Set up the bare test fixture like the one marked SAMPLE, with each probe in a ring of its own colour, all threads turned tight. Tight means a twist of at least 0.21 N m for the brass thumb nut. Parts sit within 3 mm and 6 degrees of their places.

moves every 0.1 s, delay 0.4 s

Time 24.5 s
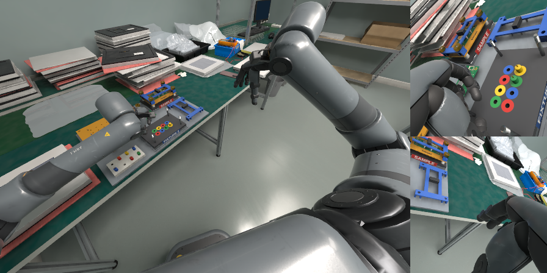C549 R537567359500600499472501596096t517487622i529606623m506607625r482607621e607569294 L433605351500600504515504401012t517474608i526434609m506456575r487460567e382580251

R500500500 L470518457499504500500e489467442
L474522462499504500500
L481525471499504500500
L488526481
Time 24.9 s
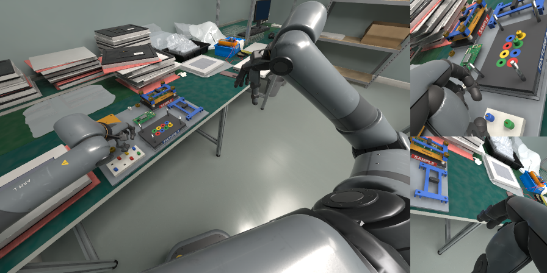C549 R537567359500600499472501596096t517487622i529606623m506607625r482607621e607569294 L420610332500600504508504400012t517474608i526434609m506456575r487460567e374573225

L495524492
L499518498500500500500
hold
hold
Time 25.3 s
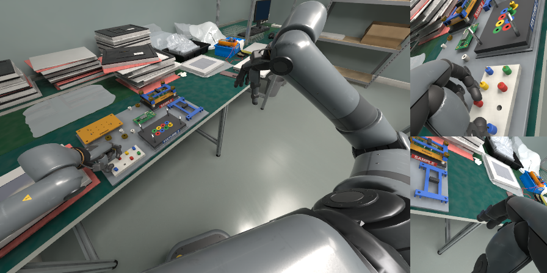C549 R537566359500600499472501596096t517487622i529606623m506607625r482607621e607569295 L410619318500600503502503400012t517474608i526434609m506456575r487460567e372563210

R499500500 L499500500
R499500500 L499500500
hold
hold
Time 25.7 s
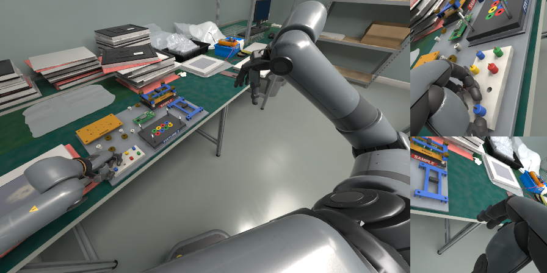C549 R537567359500600499472501596096t517487622i529606623m506607625r482607621e607569294 L410625317500600503502503400012t517474608i526434609m506456575r487460567e373566209

Lt500497500i500503500
Lt500495500i500505500
Li500505500
Li500505500
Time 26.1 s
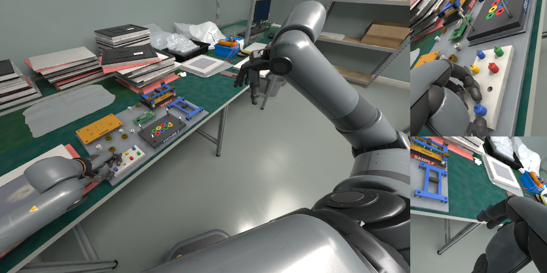C549 R536567359500600499472501596096t517487622i529606623m506607625r482607621e607569295 L409625317500600503502503400012t517474608i526434609m506456575r487460567e373566209

Li500505500
Lt500499500i500505500
Lt500498500i500505500
Lt500501500i500501500
Lt500499499i500502498m500500499
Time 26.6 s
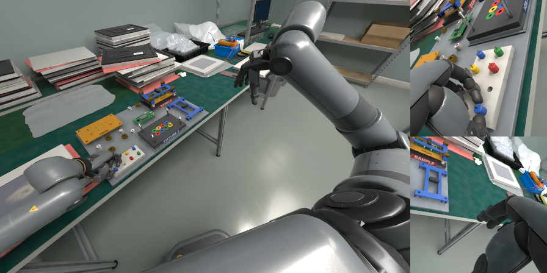C549 R536567359500600499472501596096t517487622i529606623m506607625r482607621e607569295 L409625317500600503502503400004t517469608i525440609m506456575r487460567e373566209

Lt501496498i500504497m500500497r500500497
L500498500t501494498i500505497
L500488500t501495498m500500497r500500497
L502477504t501494498i500506498m500500497r500500497
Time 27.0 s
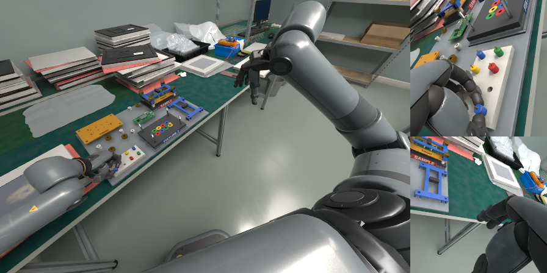C549 R536567359500600499472501596096t517487622i529606623m506607625r482607621e607569295 L409625317500600503502503400003t517469608i525443610m506456575r487460567e373566209

L510473518500503500500m500500497r500500497
R501500500 L520476534500506500500t501494498m500500497r500500497
L525483544500508500500m500500497r500500497
L527488547500508500500
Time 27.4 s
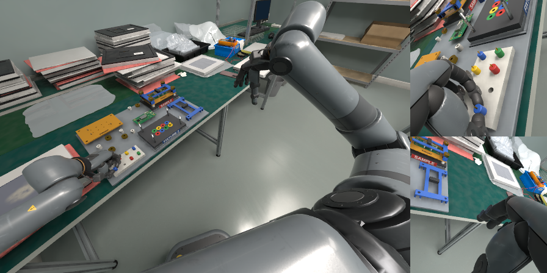C549 R536567359500600499472501596096t517487622i529606623m506607625r482607621e607569295 L409622317500600503502503400001t517468607i525444608m506456571r487460563e372563209

L528491547500509500500m500500497r500499498
L529493546500509500500
L528494546501508500500
L527496546501508500500m500499498r500499499
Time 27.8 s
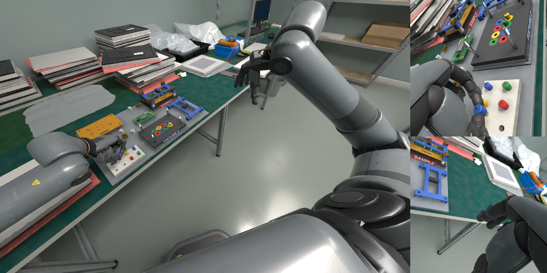C549 R537567359500600499472501596096t517487622i529606623m506607625r482607621e607569294 L418613331500600503493503400001t517468607i525445609m506456568r487460559e374572228

L526498546501508500500
L526499547501508500500
L526501547501508500500
L526504546501508500500
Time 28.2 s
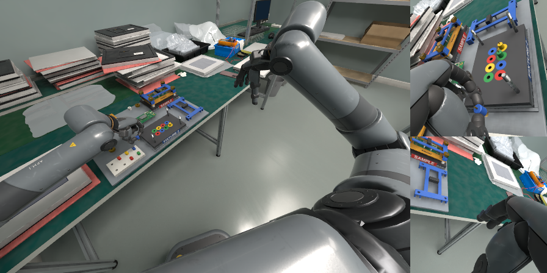C549 R537567359500600499472501596096t517487622i529606623m506607625r482607621e607569294 L430610351501600503481503402001t517468607i525445609m506456565r487459558e381578251

L524509542501508500500
L520514535501506500500
L511519521501503500500
L502520507
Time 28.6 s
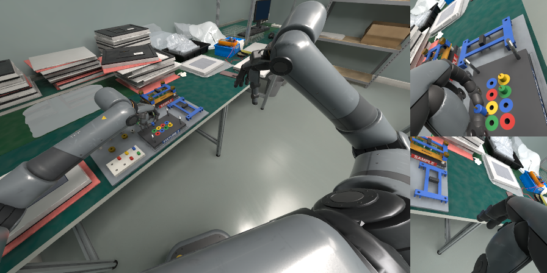C549 R537567359500600499472501596096t517487622i529606623m506607625r482607621e607569294 L442610371501600502469502405001t517468607i525445609m506455564r487458557e394577271

L497513500
hold
R499500500
R500500500 L500500500
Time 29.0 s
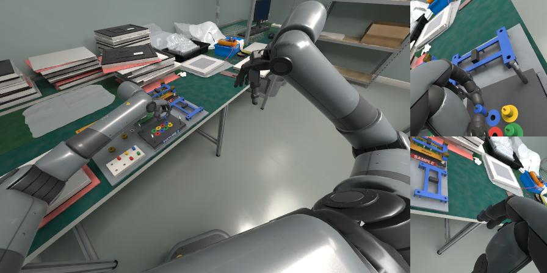C549 R537567359500600499472501596096t517487622i529606623m506607625r482607621e607569294 L450616383501600502461502408001t517468607i525445609m506455564r487458557e403578278

hold
L501501501
L501503501
R501500500 L501504501
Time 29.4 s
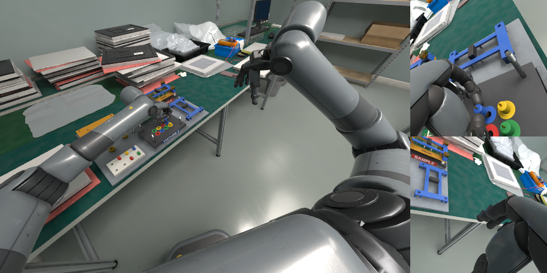C549 R536567359500600499472501596096t517487622i529606623m506607625r482607621e607569295 L449618383501600503461503408001t517468607i525445609m506455564r487458557e403578278

L501506500
L500508500
L500509500
hold
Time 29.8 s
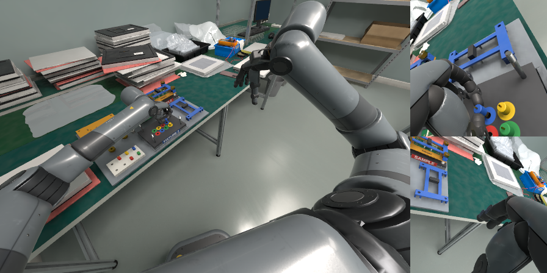C549 R537567359500600499472501596096t517487622i529606623m506607625r482607621e607569295 L449619384501600503462503408001t517468607i525445609m506455564r487458557e404579278

hold
hold
Lt502495499i500504498r500499499
Lt501498499i500501499r500500499
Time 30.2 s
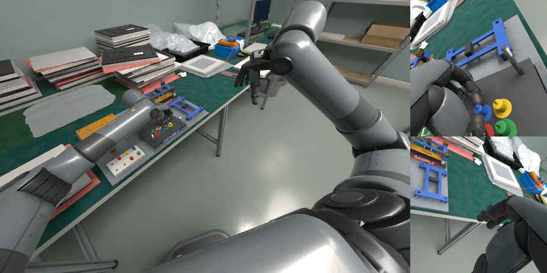C549 R537567359500600499472501596096t517487622i529606623m506607625r482607621e607569294 L449622384501600503462503408001t517468607i525445609m506455564r487458557e404580278

Lt500501500i500499500r500501500
Lt500501500i500499500r500501501
Lt500502500i500498500
Lt500503500i500497500
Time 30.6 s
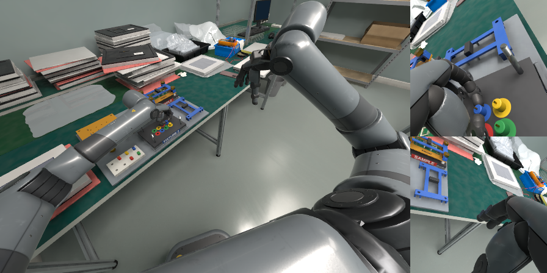C549 R537566359500600499472501596096t517487622i529606623m506607625r482607621e607569295 L449622384501600503462503408002t517468607i525445609m506455564r486457557e404580278

Lt500506500i500493500m500500502r500500501
R499500500 Lt501508501i501491500m500501505r500501505
L499500499m500502507r500501505
Lt501504500m500501507r500501506
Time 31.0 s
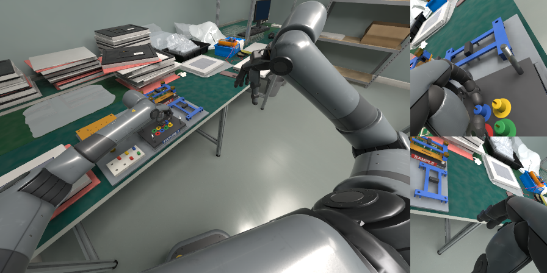C549 R537567359500600499472501596096t517487622i529606623m506607625r482607621e607569294 L450622384501600503462503408005t516471607i525443609m506455564r487458557e404580278

L499499500i500499500m500500506r500500505
L499489500
L498478496t500498500r500500502e491489499
L490475481500496500500t500495500
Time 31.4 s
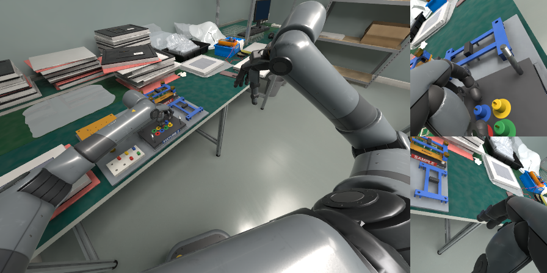C549 R536567359500600499472501596096t517487622i529606623m506607625r482607621e607569295 L449622384501600503462503408016t517478608i526434609m506457571r487460563e404580278

L482480465500492499500m500500501
L476487455500490499500
L475492452500489500500
L475496452500489500500
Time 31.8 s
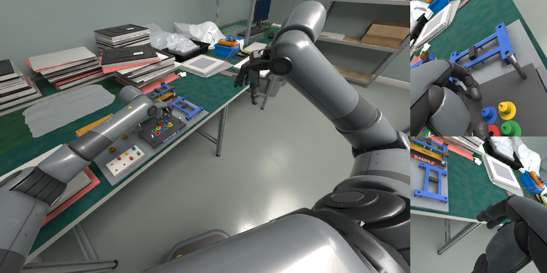C549 R536567359500600499472501596096t517487622i529606623m506607625r482607621e607569294 L447615380501600503464503407015t518477607i526434609m506456574r487460566e399577275

L476499452499490500500
R501500500 L476502452499490500500
L476504452499489500500
L475508453499489500500
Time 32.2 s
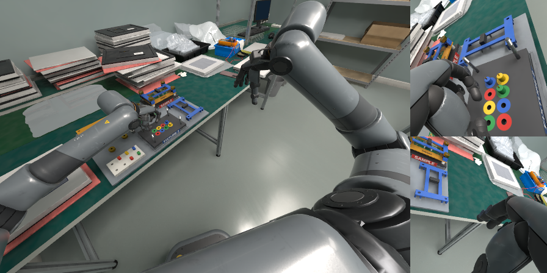C549 R537566359500600499472501596096t517487622i529606623m506607625r482607621e607569295 L437611361501600504478504402012t518474607i526434609m506456575r487460566e386579259

L476512455499490500500
L481519464499492500500
L488525475499495500500
R500500500 L494526487
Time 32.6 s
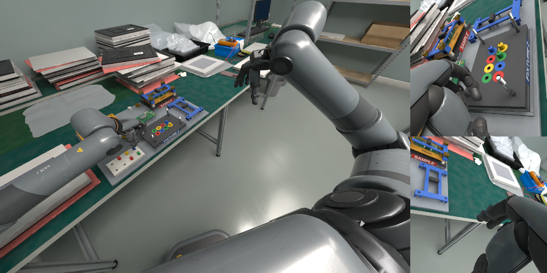C549 R537567359500600499472501596096t517487622i529606623m506607625r482607621e607569295 L427612341500600504494504400012t518474607i526434609m506456575r487460566e377578238

L498522496500499500500
L500513500
L500505500
hold
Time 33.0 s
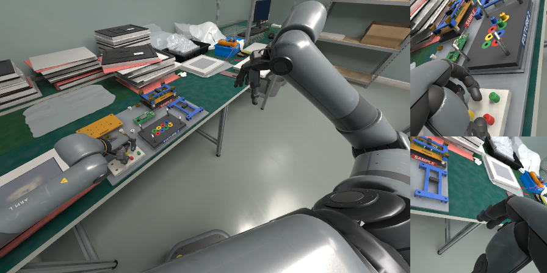C549 R537566359500600499472501596096t517487622i529606623m506607625r482607621e607569295 L421622330500600503502503400012t518474607i526434609m506456575r487460566e375578225

hold
R499500500 Lt500497500i500505500
hold
Lt500497500i500505500
Lt500497500i500505500
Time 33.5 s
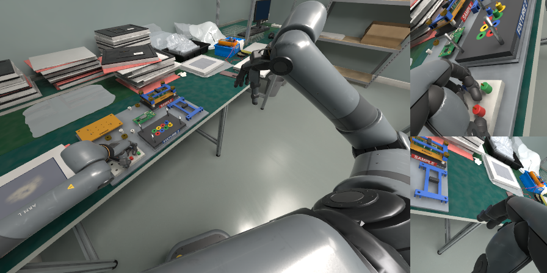C549 R537566359500600499472501596096t517487622i529606623m506607625r482607621e607569295 L421625330500600504502504400012t518474607i526434609m506456575r487460566e376579224

Li500505500
Lt500497500i500505500
Lt500497500i500505500
Lt500501499i500501499
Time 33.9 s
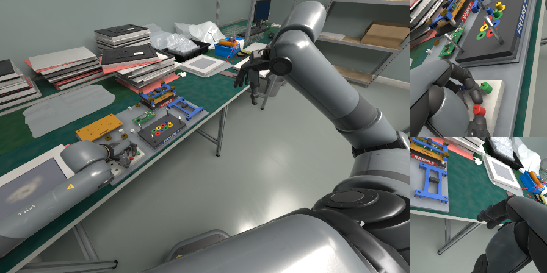C549 R536566359500600499472501596096t517487622i529606623m506607625r482607621e607569295 L421625330500600504502504400006t518471608i525440609m506456575r487460566e376579225

Lt500499499i500502498m500500499r500500499
Lt501496498i500504497m500500497r500500497
L499494500t501494498
L499484500t501493498i500506498m500500497r500500497e496489502
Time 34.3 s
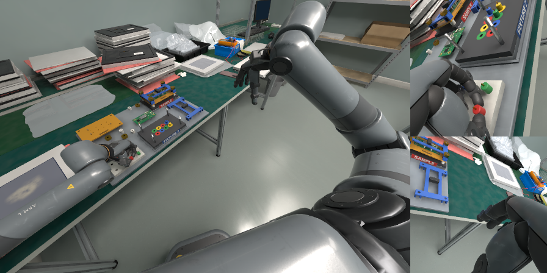C549 R536566359500600499472501596096t517487622i529606623m506607625r482607621e607569295 L421625330500600504502504400002t517469608i525444610m506456575r487460566e376579225

L503475506500499500500m500500497r500500497e497489511
L509471518500498500500m500500497r500500497
R501500500 L515473530500497500500m500500497r500500497
L519480539499495500500m500500497r500500497
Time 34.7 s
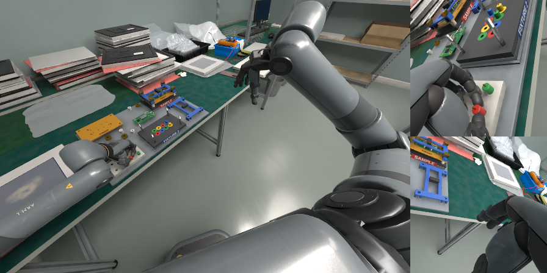C549 R536566359500600499472501596096t517487622i529606623m506607625r482607621e607569295 L421622330500600504502504400001t517468607i525444609m506456572r487460563e375577225

L521486542500495500500
L521490543500495500500m500500497r500499498
L521493543500495500500
L520496544501495501500
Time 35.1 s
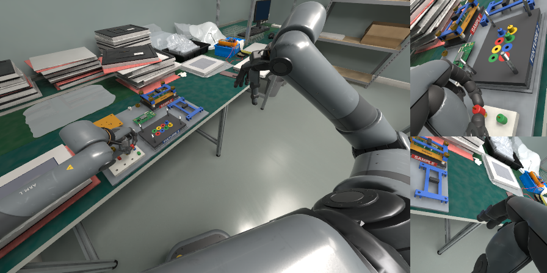C549 R537567359500600499472501596096t517487622i529606623m506607625r482607621e607569294 L426612341500600503507503400001t517468607i525445609m506456568r487460560e378579240

L520500544501494501500m500499498r500499499
L521504544501494500500
L519510538501495500500
L514518530501496500500
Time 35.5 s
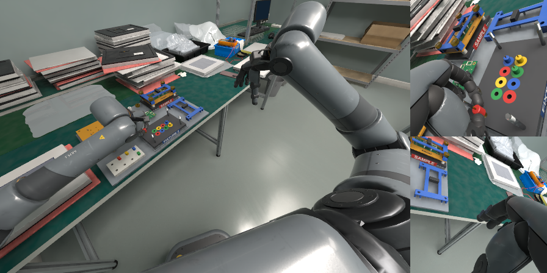C549 R537567359500600499472501596096t517487622i529606623m506607625r482607621e607569294 L435608359500600503515503401001t517468607i525445609m506456565r487459558e388581261

R499500500 L508522519e515502513
L503521508501499500500
L499515502
L499508499
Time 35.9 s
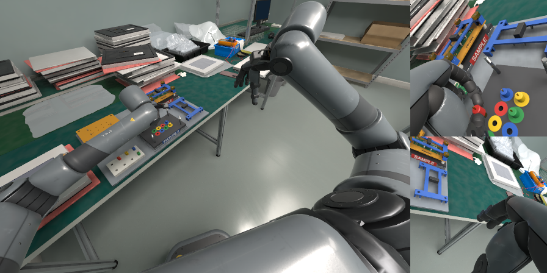C549 R537567359500600499472501596096t517487622i529606623m506607625r482607621e607569294 L443612376499600502522503403001t517468607i525445609m506455564r487458557e401582274

hold
hold
hold
L500501500
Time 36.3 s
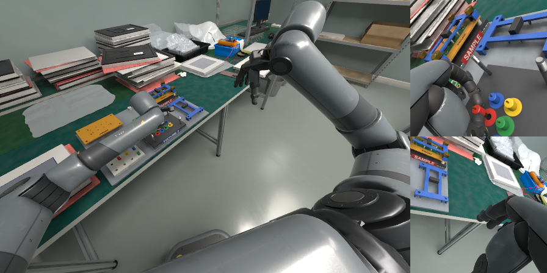C549 R536566359500600499472501596096t517487622i529606623m506607625r482607621e607569295 L444618378499600503523503403001t517468607i525445609m506455564r487458557e403583275

R501500499 L501502501
L502504501
L501505500
L500507500
L500508500
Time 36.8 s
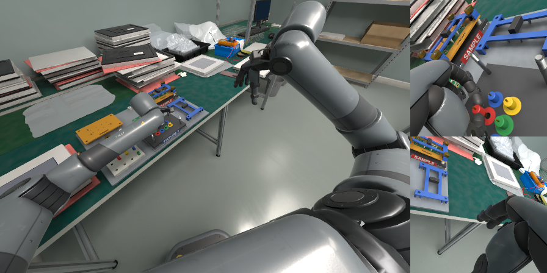C549 R537567359500600499472501596096t517487622i529606623m506607625r482607621e607569294 L444619378499600503523503403001t517468607i525445609m506455564r487458557e403583275

R499500501 L500508500
hold
hold
hold
